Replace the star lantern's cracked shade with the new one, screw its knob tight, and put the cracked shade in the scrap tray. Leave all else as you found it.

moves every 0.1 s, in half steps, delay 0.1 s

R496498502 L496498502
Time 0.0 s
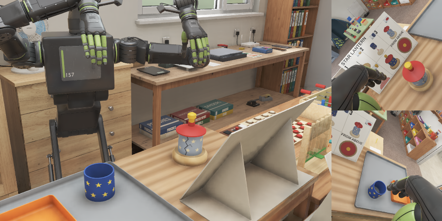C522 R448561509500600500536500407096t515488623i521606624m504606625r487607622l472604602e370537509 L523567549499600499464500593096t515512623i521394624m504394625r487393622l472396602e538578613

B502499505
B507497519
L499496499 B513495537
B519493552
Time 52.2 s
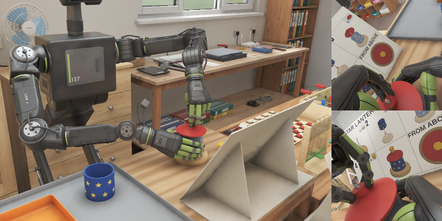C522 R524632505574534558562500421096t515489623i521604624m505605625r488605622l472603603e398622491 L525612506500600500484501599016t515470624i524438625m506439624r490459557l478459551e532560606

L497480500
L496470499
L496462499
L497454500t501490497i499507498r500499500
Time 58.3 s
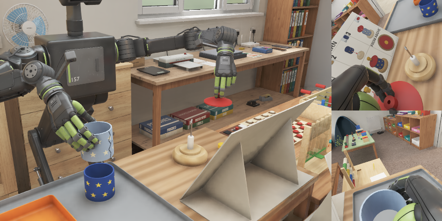C522 R454596434571571505507500400078t516501625i521594625m504595625r488591622l473589609e347587474 L551597539500600500511500599016t515470624i524438625m506440624r490457556l478459551e532564633

R424502426500520500500t500513501
R424506426499520501500
R425512427500520500500
R430524434500518500500
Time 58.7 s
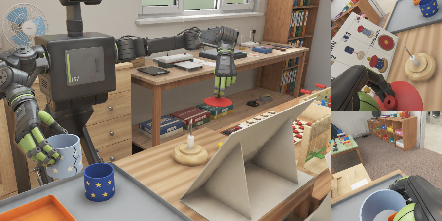C522 R437598418571571495492500400078t515501625i521594625m504595625r488591622l473589609e338586477 L551597539500600500511500599016t515470624i524438625m506440624r490457556l478459551e532564633

R439546442500518500500
R452564454500518500500
R467572471500518500500
R484568488500514500500
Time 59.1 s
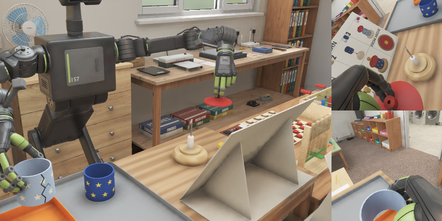C522 R426611407569571486479500402078t515501625i521594625m504595625r488591622l473589609e334588479 L551597539500600500511500599016t515470624i524438625m506440624r490457556l478459551e532564633

R494558497500508500500t499513500i499491501
R499538501500504500500
R499516501
hold
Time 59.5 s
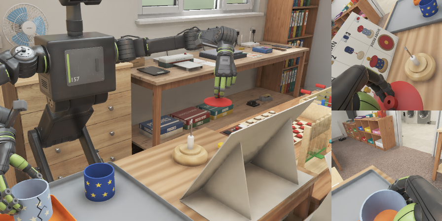C522 R425620407569571483475500403078t514501624i520594625m504595625r488591622l473589609e334591480 L551597539500600500511500599016t515470624i524438625m506440624r490457556l478459551e532564633

hold
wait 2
R499510504
R499524504
R496534504
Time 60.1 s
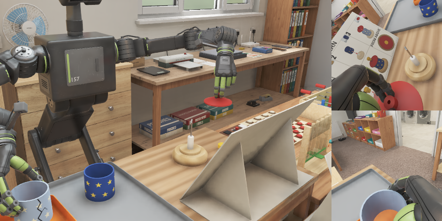C522 R425623407568571483475500403078t514501624i520594625m504595625r488591622l473590609e334592480 L551597539500600500511500599016t515470624i524438625m506440624r490457556l478459551e532564633

R495534506
R495532506
R496526504
R497520503t501513501i500490501
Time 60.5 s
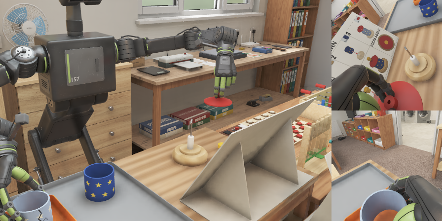C522 R425630408568571483475500403078t514501624i520594625m504595625r488591622l473590609e333594481 L551597539500600500511500599016t515470624i524438625m506440624r490457556l478459551e532564633

R497512503
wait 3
R499498501500500500500
hold
hold
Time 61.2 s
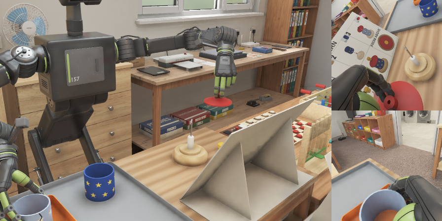C522 R424631408569571483475500403078t515501625i521594625m504595625r488591622l473590609e333595481 L551597539500600500511500599016t515470624i524438625m506440624r490457556l478459551e532564633

hold
R499498501
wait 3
Rt499509501i499493501m500498500l500501500
R499502501t500503500i500498500m500499500r500499500
R499504501t500499500i500501500m500501500r500501500
Rt500497500i500503500m500504500r500504500l500503499
Rt500495500i500506500m500506500r500507500l500505498
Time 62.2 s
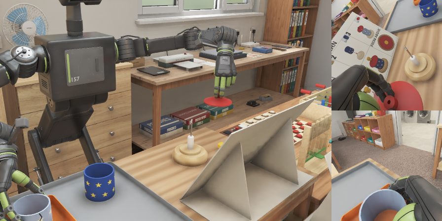C522 R424632408569571483476500403082t516499624i521596625m504596625r488593622l473592608e333595481 L551597539500600500511500599016t515470624i524438625m506440624r490457556l478459551e532564633

Rt500489498i500511498m500510500r500514500l500510496
Ri500508499l500508496
Ri500503500l500505498
R499498501i500500501l499504498
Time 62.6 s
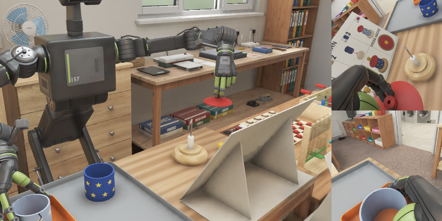C522 R424632408569571483476500403096t516489623i521606624m504606625r488606622l473599605e333595481 L551597539500600500511500599016t515470624i524438625m506440624r490457556l478459551e532564633

Rl499505497
Rl499504498 Lt503488497i498509497
hold
hold
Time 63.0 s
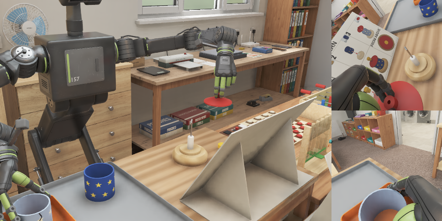C522 R424632408569571483475500403096t516488623i521604625m504606625r488607622l472605602e333595481 L551597539500600500511500599016t515470624i524438625m506440624r490457556l478459551e532564633

hold
Ri500502499
hold
hold
Ri500503499
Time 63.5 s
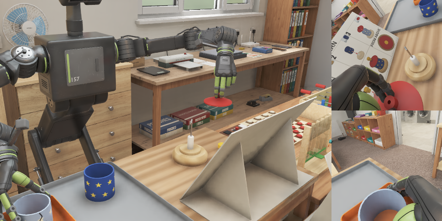C522 R424632408569571483475500403096t516488623i521603625m504606625r488607622l472605602e333595481 L551597539500600500511500599016t516470624i523438625m506440624r490457556l478459551e532564633

Ri500503499
hold
hold
Lt501488496
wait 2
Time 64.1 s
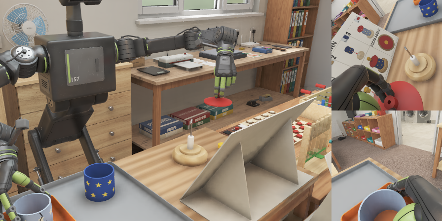C522 R424632408569571483475500403096t516488623i521604625m504606625r488607622l472605602e333595481 L551597539500600500511500599016t515470624i523438625m506440624r490457556l478459551e532564633

hold
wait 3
R499492501
R496480502
R492462503
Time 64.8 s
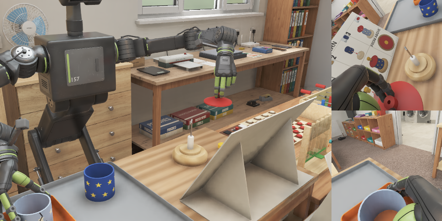C522 R424631408569571483475500403096t516488623i521604625m504606625r488607622l472605602e332594481 L551597539500600500511500599016t515470624i523438625m506440624r490457556l478459551e532564633

R486442506
R489430512500498500500
R509438535500490500500
R533460559500484500500
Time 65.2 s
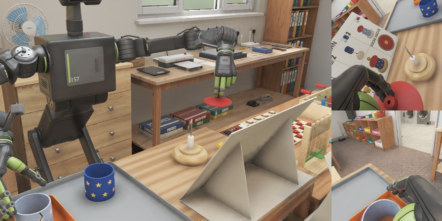C522 R423619410569570483477500403096t516488623i521604625m504606625r488607622l472605602e330590482 L551597539500600500511500599016t515470624i523438625m506440624r490457556l478459551e532564633

R549482571500482500500
R558498576500482500500
R561504579500482500500
R558504579500480500500
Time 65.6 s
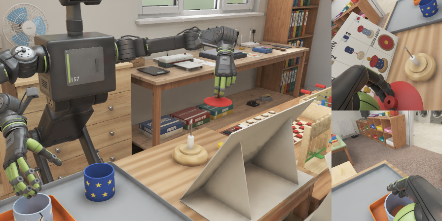C522 R434616426570571493490500401096t516488623i521604625m504606625r488607622l472605602e332591480 L551597539500600500511500599016t515470624i523438625m506440624r490457556l478459551e532564633

R555504574500482500500
R550504570500484500500 Lt500488497
R543502560500486500500
R534502546500488500500
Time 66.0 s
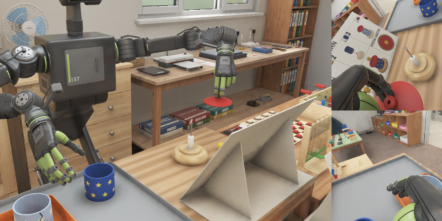C522 R447618441570571502503500400096t516488623i521604625m504606625r488607622l472605602e338595479 L551597539500600500511500599016t514470624i523439625m506440624r490457556l478459551e532564633

R526500534500490500500
R517500523
R508498512501498499500
R500498506
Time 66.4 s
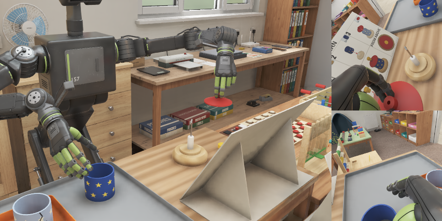C522 R452618448570571506508500400096t516488623i521604625m504606625r488607622l472605602e341596478 L551597539500600500511500599016t514470624i523439625m506440624r490457556l478459551e532564633

Lt503488497
R497498500
hold
hold
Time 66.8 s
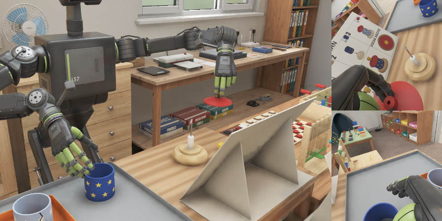C522 R452618448570571506508500400096t516488623i521604625m504606625r488607622l472605602e341596478 L551597539500600500511500599016t515470624i523439625m506440624r490457556l478459551e532564633

hold
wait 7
R504516501
R510534498
R511546499
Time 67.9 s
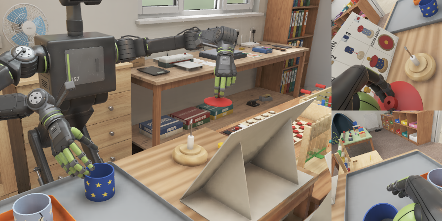C522 R453621448570571506508500400096t516488623i521604625m504606625r488607622l472605602e342598478 L551597539500600500511500599016t515470624i523439625m506440624r490457556l478459551e532564633

R510548501e509516502
R506542503
R503526503
R501512501
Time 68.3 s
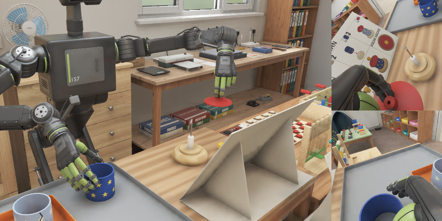C522 R455630448570571506508500400096t516488623i521604625m504606625r488607622l472605602e343602479 L551597539500600500511500599016t515470624i523439625m506440624r490457556l478459551e532564633

R500502500
hold
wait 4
Rt499504502i500497501m500498500r500498500l500498501
Rt499519502i500488501m500488500r500488500l500491505
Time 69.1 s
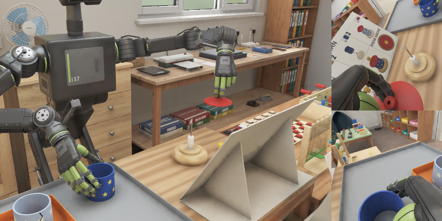C522 R455632448570571506508500400096t515488623i521604625m504606625r488606622l472604602e343602479 L551597539500600500511500599016t515470624i523439625m506440624r490457556l478459551e532564633

Rt500517501m500488500
Rt500512500i500491499m500488500r500490499l500493503
Rt500499500i500501500m500501500l500496502
Rt500505501i500499501m500501500
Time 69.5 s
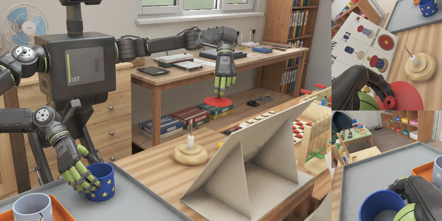C522 R455632448570571506508500400080t515500624i521595625m504595625r488592621l472595607e343602479 L551597539500600500511500599016t515470624i523439625m506440624r490457556l478459551e532564633

Rt501512501i500496501m500499500
Rt501514501i500493501m500496500
Rt501514501i500491501m500494500r500499500l500498501
R497488500r500498500
R497472500
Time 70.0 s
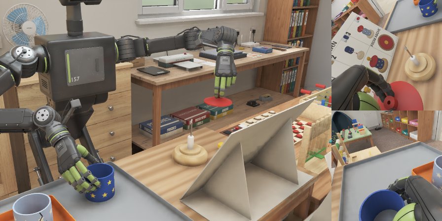C522 R455631448570571506508500400078t515502625i521595626m504596625r488592621l472593608e343602479 L551597539500600500511500599016t515470624i523439625m506440624r490457556l478459551e532564633

R499450501500498500500
R500430503500496500500
R509416511499492499500
R522410520500486500500
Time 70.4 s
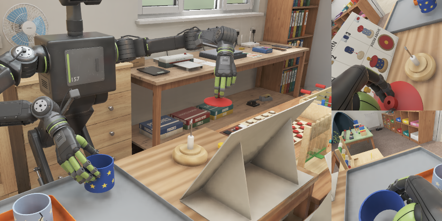C522 R456620448570571507510500401078t515502625i521595626m504595625r488591621l472592608e344596477 L551597539500600500511500599016t515470624i523439625m506440624r490457556l478459551e532564633

R541420535500482500500
R558440549499482501500
R568454559500482500500
R571460561500482500500
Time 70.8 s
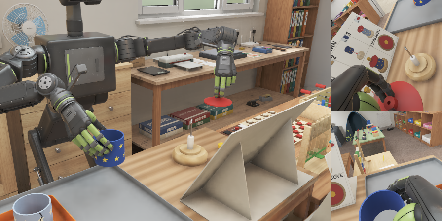C522 R466604457569571516523500403078t515502625i521595626m504595625r488591621l472592608e356593473 L551597539500600500511500599016t515470624i523439625m506440624r490457556l478459551e532564633

R570464563499482499500
R570464563499482499500
R571464561500482500500
R571464561500482500500
